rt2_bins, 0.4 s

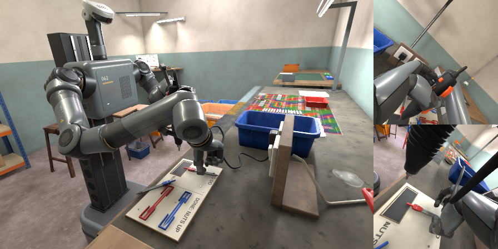R 643 -200 22, 1 -2 -100, 15 99 -2, 10, tips 17 28 107, 26 65 109, 6 44 75, -13 40 67. L 546 -185 224, 14 -98 -13, -99 -14 0, 40, tips 18 -16 124, 26 -72 125, 6 -71 124, -14 -42 56. Base. Camera 816 -664 370, -42 83 -37, 90 43 -5

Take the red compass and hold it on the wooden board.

0 128 129 120 128 128 128 229 128 128 128 128 128 128 128 128 128 128 128 128 128 128 128 128 128 128 190 127 128 127 128 128 128 128 128 128 128 128 128 128 128 128
